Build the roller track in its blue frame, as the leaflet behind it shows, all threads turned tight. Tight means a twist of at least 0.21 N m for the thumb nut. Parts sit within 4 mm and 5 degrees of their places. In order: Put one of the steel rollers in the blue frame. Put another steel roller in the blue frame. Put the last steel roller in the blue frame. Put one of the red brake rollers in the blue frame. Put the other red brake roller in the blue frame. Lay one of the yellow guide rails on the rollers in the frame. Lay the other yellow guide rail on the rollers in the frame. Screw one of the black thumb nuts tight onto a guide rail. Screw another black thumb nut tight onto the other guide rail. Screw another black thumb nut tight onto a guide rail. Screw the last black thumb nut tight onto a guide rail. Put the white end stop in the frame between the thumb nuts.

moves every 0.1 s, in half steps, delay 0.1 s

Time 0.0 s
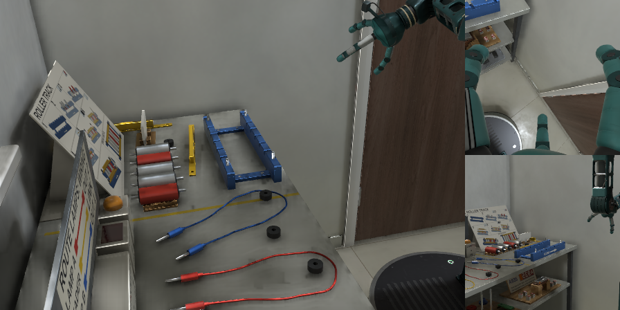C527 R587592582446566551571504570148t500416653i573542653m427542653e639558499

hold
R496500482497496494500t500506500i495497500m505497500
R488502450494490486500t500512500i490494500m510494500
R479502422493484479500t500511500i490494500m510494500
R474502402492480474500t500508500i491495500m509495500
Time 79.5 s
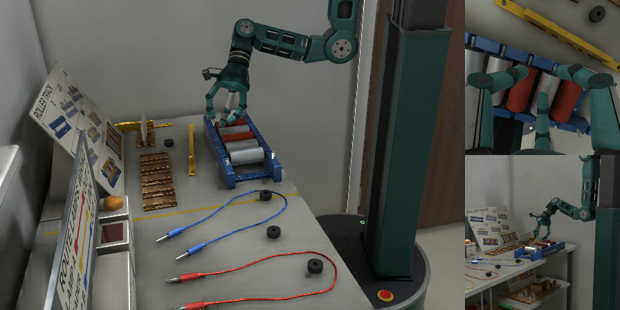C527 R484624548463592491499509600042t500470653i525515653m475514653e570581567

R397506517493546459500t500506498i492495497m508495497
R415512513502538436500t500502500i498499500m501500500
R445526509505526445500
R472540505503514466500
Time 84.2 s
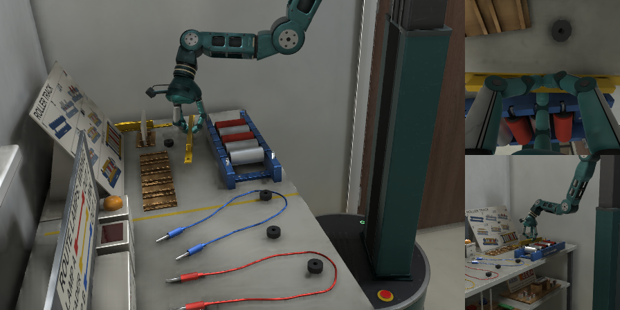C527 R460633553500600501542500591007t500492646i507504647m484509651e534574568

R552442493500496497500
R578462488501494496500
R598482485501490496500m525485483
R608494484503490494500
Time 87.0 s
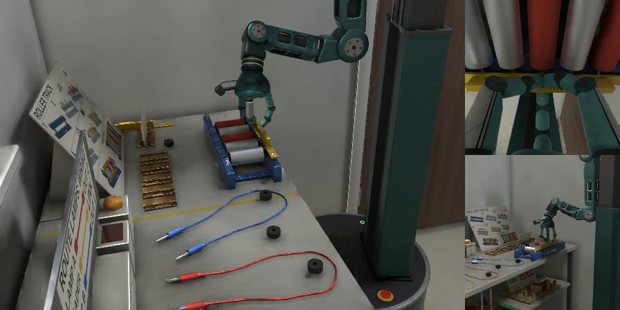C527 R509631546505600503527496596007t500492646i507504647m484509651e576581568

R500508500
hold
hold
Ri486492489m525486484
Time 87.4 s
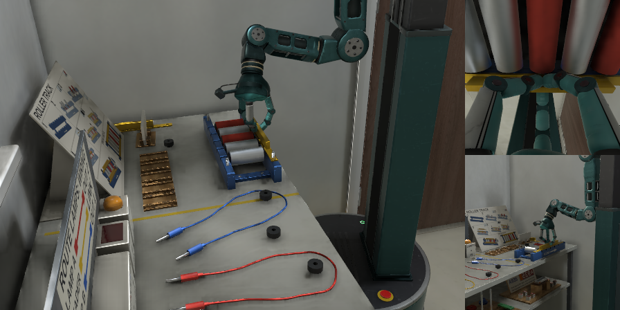C527 R509632546505600503527496596007t500492646i507504647m484509651e576581568

Rt500501499i492495494m519489489
Rt500492503i504502501m506497497
Rt500485506i513507505m496502501
Rt500484506i515508505m495503501
Rt500488504i513508505m494503502
Rt500497501i505503502m497502501
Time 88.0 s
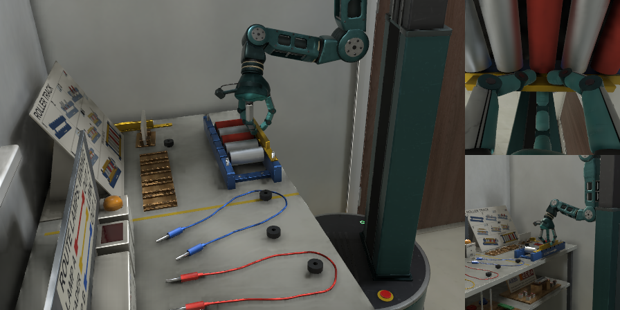C527 R509632546505600503527496596029t500476652i519511652m480511652e576581568

Ri501500500
hold
R500498500m501500500
hold
hold
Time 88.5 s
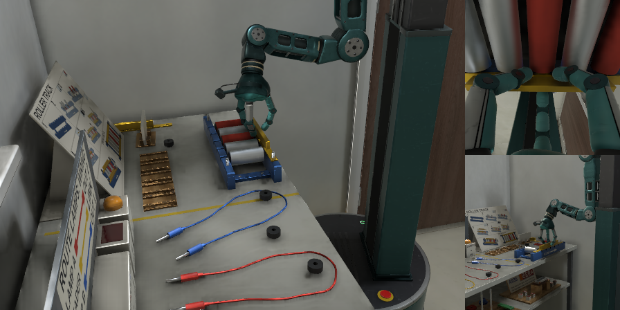C527 R509632546505600503527496596033t500475653i522512653m478512653e576581568

hold
R499480501500498500500
R494462503499494504500t500504500i498499500m503499500
R476464513498482518500t500503499i497498499m504498499
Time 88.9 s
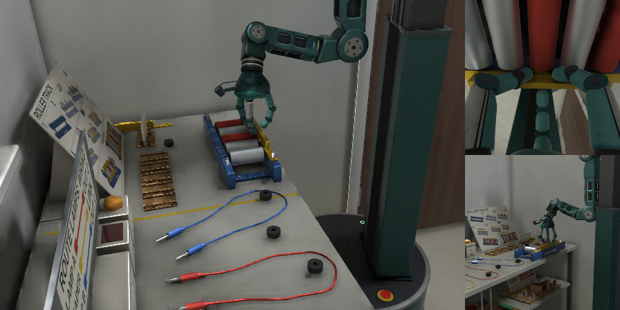C527 R509628546503600503525496597031t500476653i521512652m479512653e576581568

R456476521500466534500t500508497i490494496m510494496
R438488531502452548500t500501500i499500500m502499500
R428496538505444557500t500504499i496498499m505497498
R419500540512440558500t500497501i503502502m496502502
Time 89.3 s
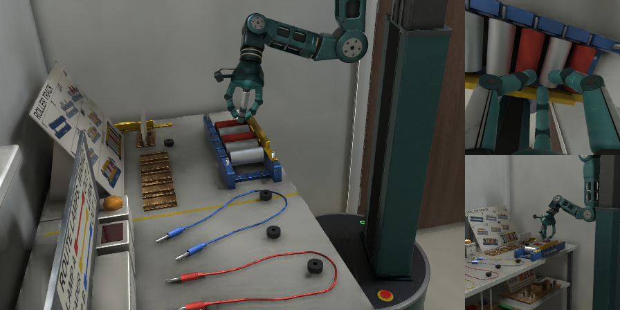C527 R498624552475597501499499600020t500481652i516509651m485509651e576581567

R412502542522440557500t500498501
R408502543532440550500
R405502543539442540500
R402500543545444529500
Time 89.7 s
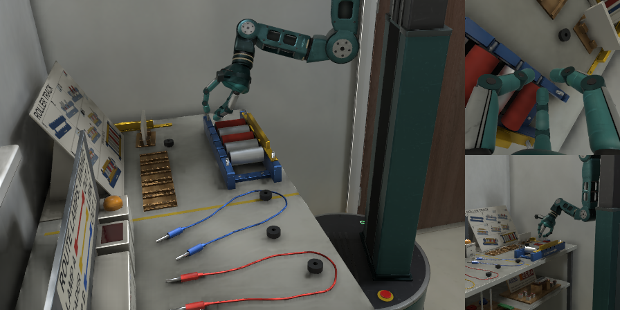C527 R478625561441581497460474588025t500479653i518510652m482510653e571581567

R402498543551448517500
R402494543554450509500
R403488542552452502500
R408470540550454496500
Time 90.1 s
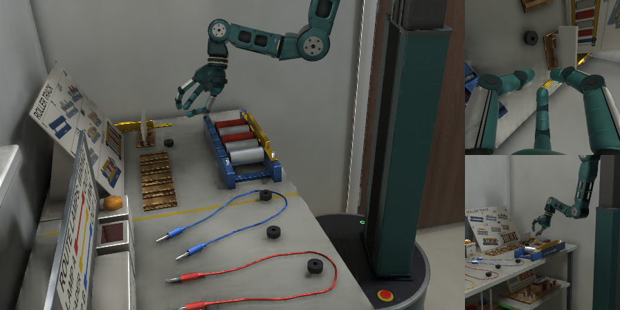C527 R456624570432573500437441551025t500479653i518511652m482510653e552580570

R412452539547456493500
R418438536541458490500
R425430535537460489500
R430422532531462489500
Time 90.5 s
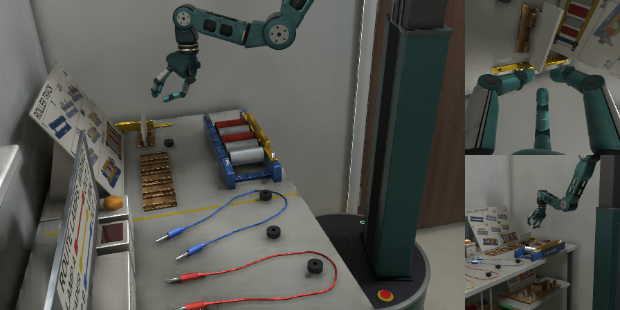C527 R436611580436577503423436501025t500479653i518511652m482510653e523568572

R433418529528464489500
R436416526526466489500
R440414525524466487500
R442410526523466489500
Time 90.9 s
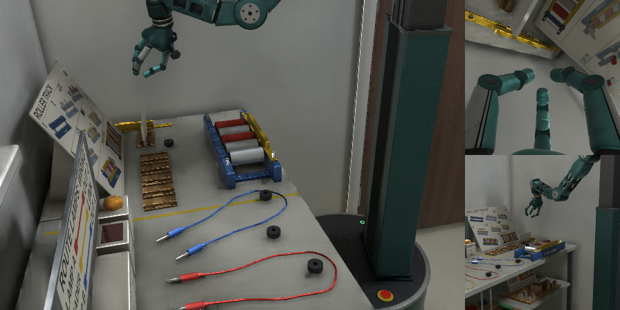C527 R422593586443582502422446469025t500479653i518511652m482510653e505552573

R443408525520468489500
R446408525518468487500
R449410522517470489500
R459426518514476492500
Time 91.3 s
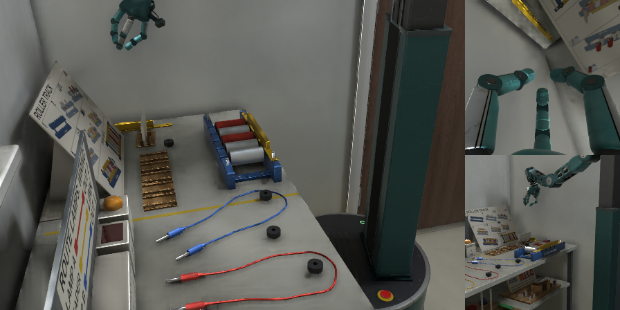C527 R410574591450587500428459444025t500479653i518511652m482510653e491529575

R470446512509482494500
R484472507506490497500
hold
R500500500500500500500
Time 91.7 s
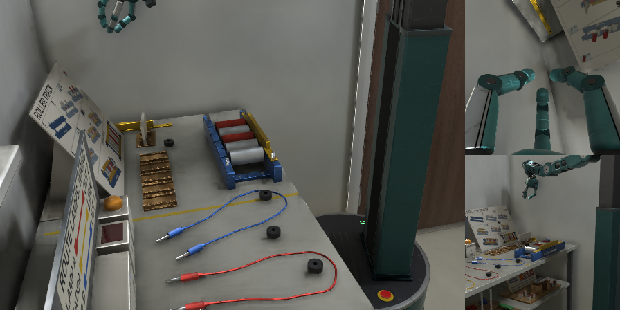C527 R406567593453588500433464436025t500479653i518511652m482510653e487518576

hold
hold
hold
R501504499e500508500
R501512499e500516500
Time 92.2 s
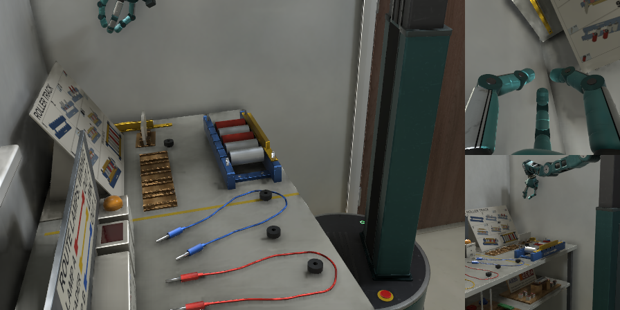C527 R406567593453588500433463436025t500479653i518511652m482510653e487518576

R500522500e500522500
R499528499e500530500
R500536500e500538500
R500544500e500540500
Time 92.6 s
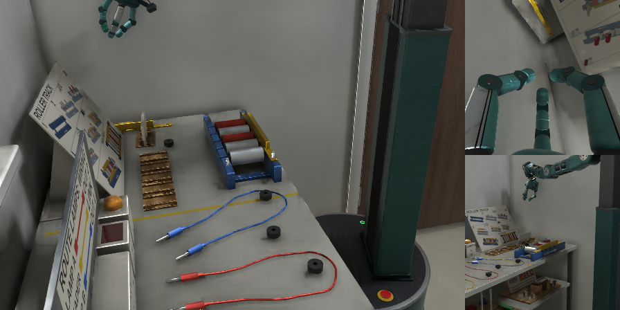C527 R406571593453588500433463436025t500479653i518511652m482510653e487522575

R500550500e500540500
R500544500e500540500
R500542500e500540500
R500538500e500538500
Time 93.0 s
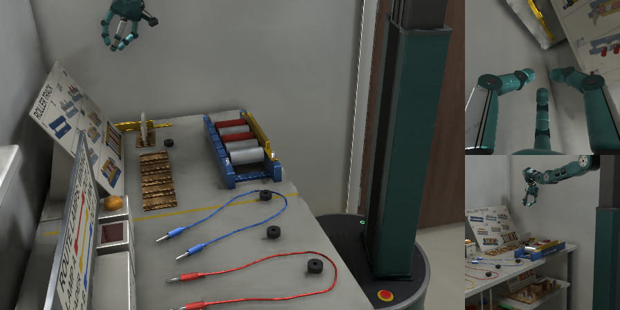C527 R406581593453588500433463436025t500479653i518511652m482510653e487531575

R500534500e500536500
R500536500e500538500
R500538500e500540500
R500542500e500542500
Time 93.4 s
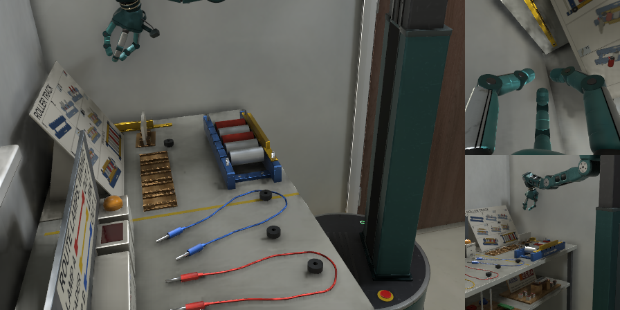C527 R406590593453588500433463436025t500479653i518511652m482510653e487542575

R500542500e500542500
R500542500e500540500
R500538500e500538500
R500538500e500538500
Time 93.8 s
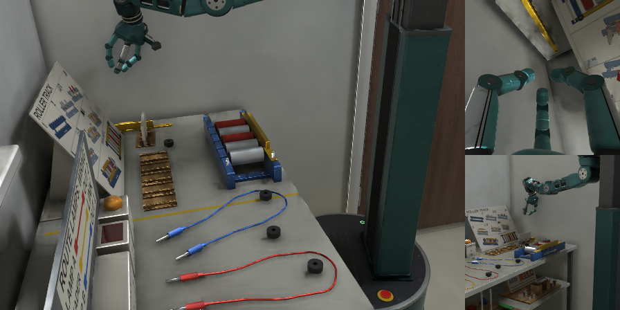C527 R406599593453588500433463436025t500479653i518511652m482510653e487550575

R500538500e500540500
R500542500e500542500
R500540500e500542500
R500540500e500542500
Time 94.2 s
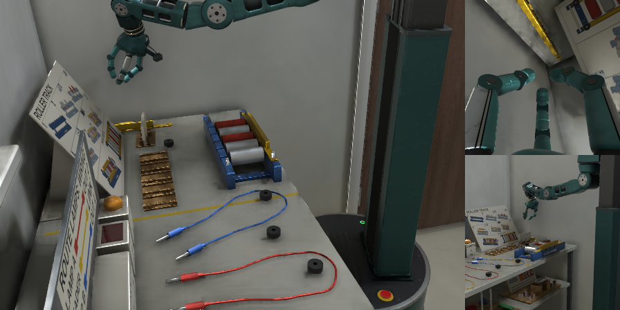C527 R406607593453588500433463436025t500479653i518511652m482510653e487557575

R500542500e500542500
R500542500e500542500
R500542500e500542500
R500540500e500542500
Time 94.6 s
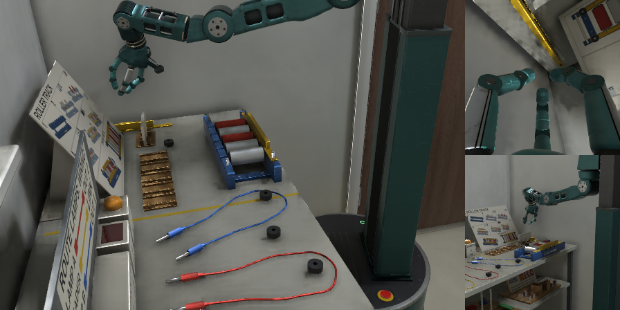C527 R406616593453588500433463436025t500479653i518511652m482510653e487566575

R500540500e500542500
R500544500e500542500
R500542500e500542500
R500542500e500542500
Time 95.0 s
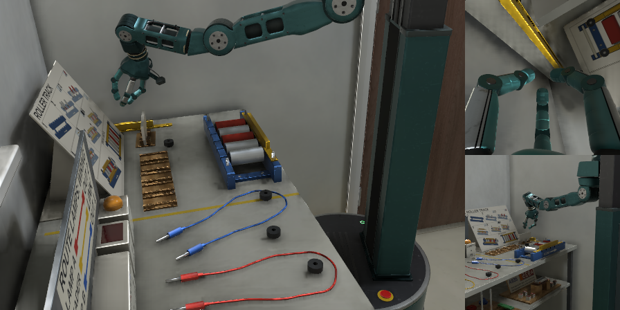C527 R406625593452588500433463436025t500479653i518511652m482510653e487575575

R500540500e500542500
R500536500e500540500
R500530500e500538500
R500520500e500528500
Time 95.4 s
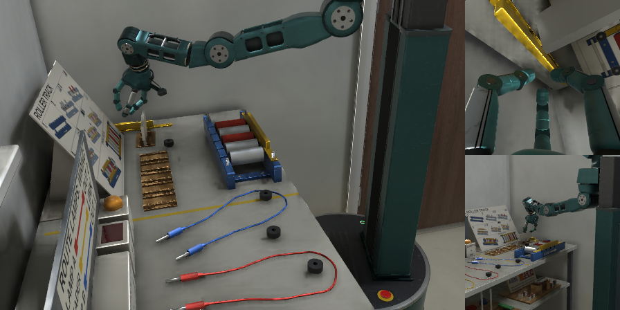C527 R406634593453588500433463436025t500479653i518511652m482510653e487584575

R500512500e500514500
hold
hold
R503512497
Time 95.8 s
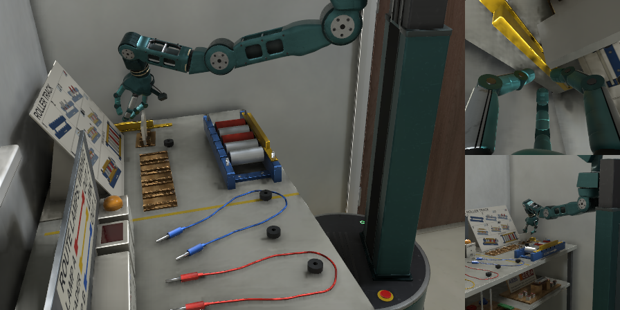C527 R406637593452588500433463436025t500479653i518511652m482510653e487588575

R504524496
R503526497
R501524499
R501522499
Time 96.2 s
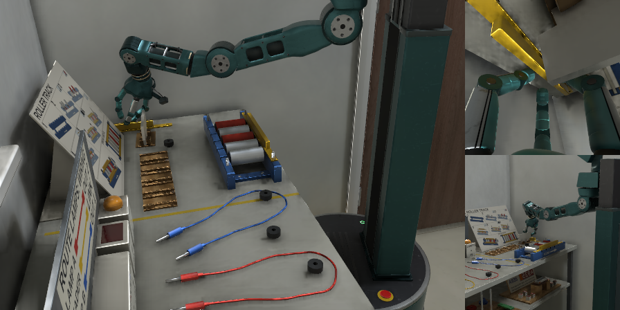C527 R407641592453588500433463436025t500479653i518511652m482510653e488591575

R500520500
R500514500
hold
hold
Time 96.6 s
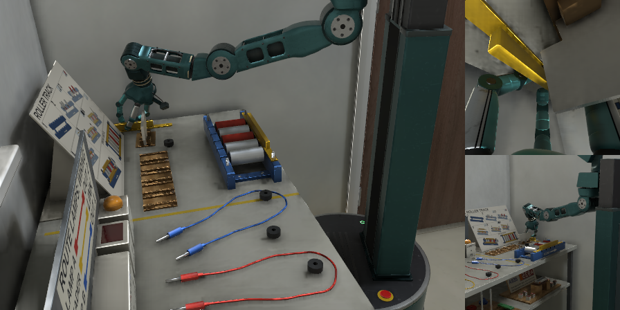C527 R407645592453588500433463436025t500479653i518511652m482510653e488592575

Rt500502500i498499500m501499500
Rt500504499i496498499m505497498
Rt500501500i499499500m501499500
Rt500503499i497498499m504498499
Rt500504499i495497498m505497498
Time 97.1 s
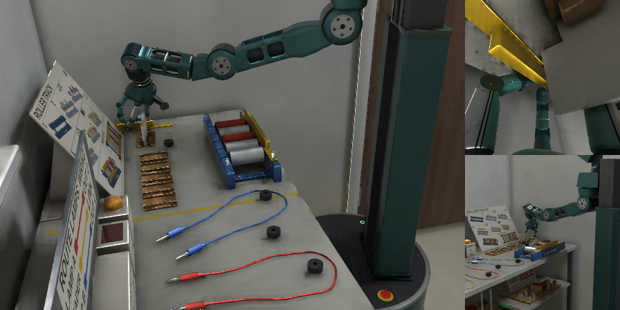C527 R407644592453588500433463436019t500482652i516509652m485509652e488592575

R500500503t500505498i494496497m507496497
Rt500505498i493496497m507496497
R500498503t500508496i488493494m511494494
Rt500510495i485491491m513492492
hold
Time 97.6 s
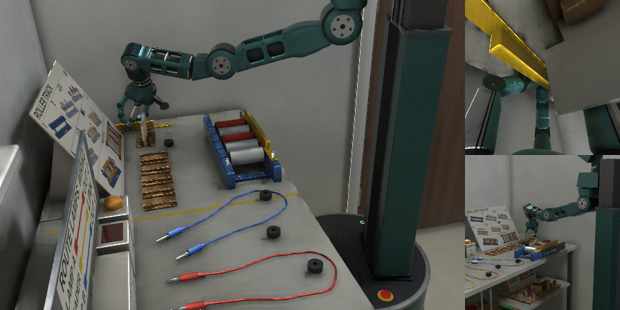C527 R407644593453588500433463436013t500486651i515509652m489506651e488592575

Ri484491491
hold
hold
R500498500
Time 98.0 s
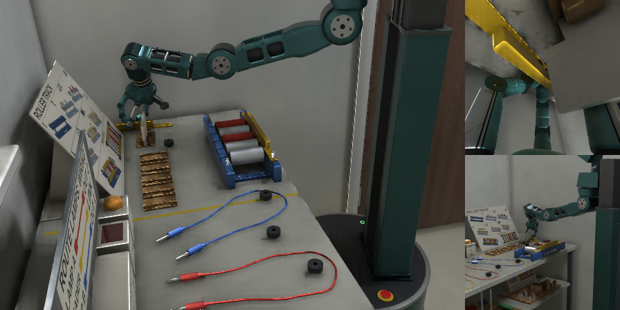C527 R407644593453588500433463436009t500489649i516509652m492505649e488591575

R500492500i483490490e500494500
R500484500m509495494e500486500
R500476500t500506497m510494494e500476500
R500468500i482490490e500470500
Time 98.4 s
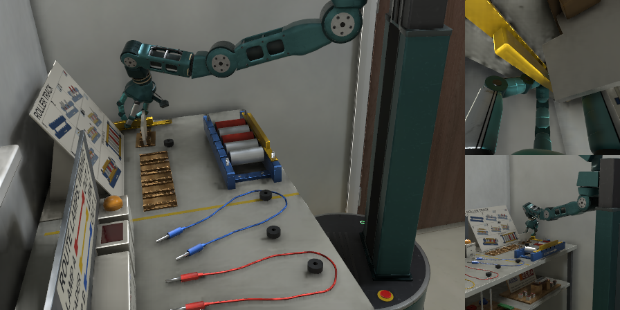C527 R407642593453588500433463436009t500490649i516509652m492505649e488590575

R500462500t500507496i480488488m511493492e500466500
R500456500e500464500
R500454500i480489489e500464500
R500462500t500506497m510494493e500466500
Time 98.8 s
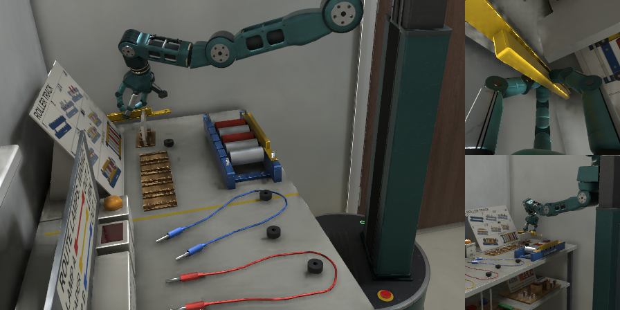C527 R407634593453588500433463436008t500491648i516509652m493504648e488583575

R500466500e501468501
R501466499m511494493e501470501
R500466500e503468500
R500468500e500466500
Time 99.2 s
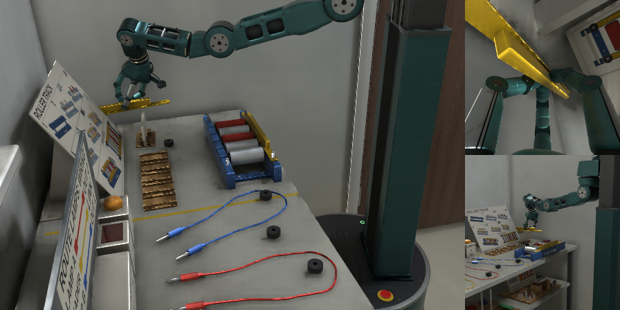C527 R407626593453588500433463436007t500491648i516509652m493504648e488576575

R500466500t500505497m510494493e500466500
R500464500e501468501
R500466500e501470501
R501468501e501470501
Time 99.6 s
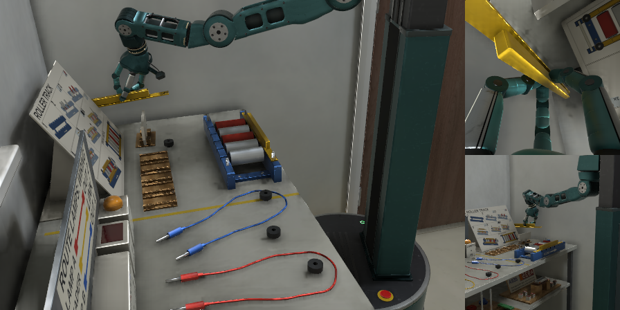C527 R407618593453588500433463436007t500491648i516510652m493504648e488567575

R501466499e501466501
R501464499e501464499
R500462500e500462500
R500460500e500464500
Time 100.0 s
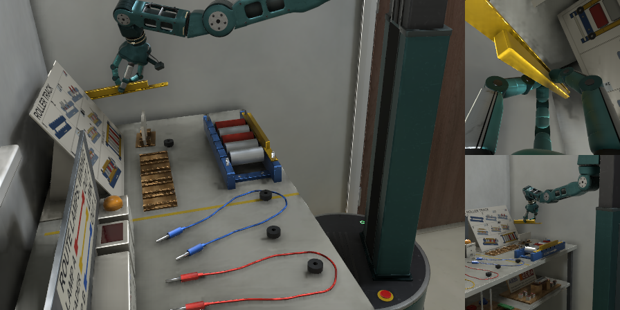C527 R407610593453588500433463436007t500491648i516510652m493504648e488559575

R500462500e500466500
R500468500e500466500
R500466500e501466501
R500464500e501466501
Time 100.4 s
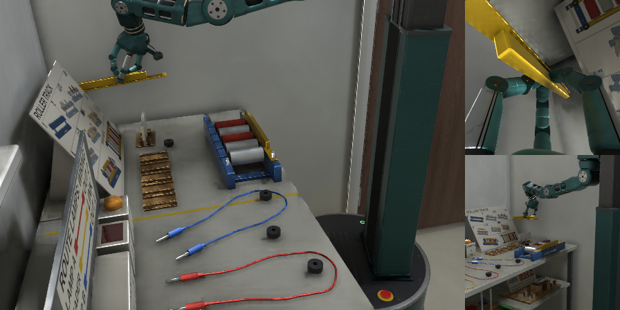C527 R407603593453588500433463436007t500491648i516510652m493504648e488551575

R500462500e501466501
R500466500e500466500
R500466500e501468501
R500468500e501468501
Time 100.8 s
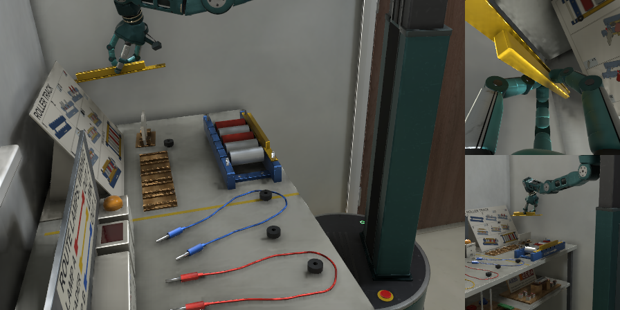C527 R407595593453588500433463436007t500491648i516510652m493504648e488544575

R500466500e501468501
R500466500e501468501
R501468499e503470500
R501464499e503466500
